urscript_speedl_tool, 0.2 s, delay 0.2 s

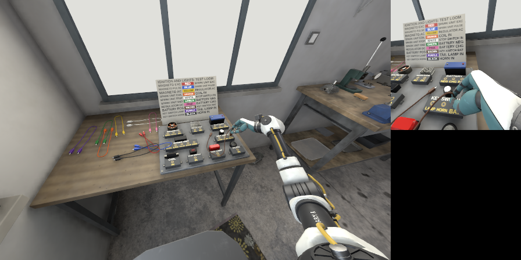R 231 518 573, -70 72 -1, -9 -7 99, 0, tips 16 39 123, 17 54 124, 6 44 71, -10 40 63, -21 39 57. Base. Camera 594, 2 67 74, 100 -2 0

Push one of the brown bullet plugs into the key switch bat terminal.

speedl(in_tool([-0.014, -0.007, 0.016, 0.00, 0.00, 0.00]), a=5)
rq_move(255)
set_thumb([-0.006, -0.030, 0.023])
set_index([-0.010, 0.032, 0.024])
set_middle([0.000, 0.001, -0.014])
set_ring([0.000, 0.000, -0.005])
set_little([-0.001, 0.000, -0.007])
set_base([0.000, 0.000, 0.00])
